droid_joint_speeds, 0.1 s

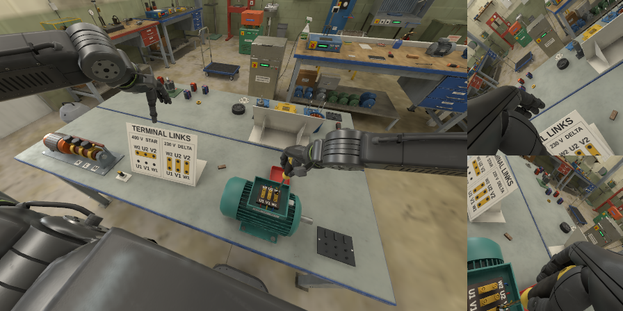R joints 115 36 -121 125 64 -44 65, 448 -41 397, -4 -1 -100, 80 60 -4, 21, tips 13 21 104, 18 53 104, 3 56 104, -11 49 101, -23 52 92. L joints 7 109 4 124 84 -64 53, 443 370 528, 0 0 -100, -98 -21 0, 81, tips 13 10 103, 18 -89 104, 3 -90 105, -11 -90 102, -24 -88 86. Torso joints 935. Base. Camera 125 27 801, 61 21 -77, 33 -94 0

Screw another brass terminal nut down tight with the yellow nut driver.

[0.02, -0.66, 0.08, -0.10, 0.22, -1.30, 2.05, 0.92, 0.000, 0.000, 0.000, 0.000, 0.000, 0.000, 0.000, 0.000, 0.000, 0.000, 0.000, 0.000, 0.000, 0.000, 0.000, 0.06, -0.04, -0.06, 0.03, -0.03, -0.01, 0.00, 0.00, 0.000, 0.000, 0.000, 0.000, 0.000, 0.000, 0.000, 0.000, 0.000, 0.000, 0.000, 0.000, 0.000, 0.000, 0.000, 0.008, 0.000, 0.000, 0.00]
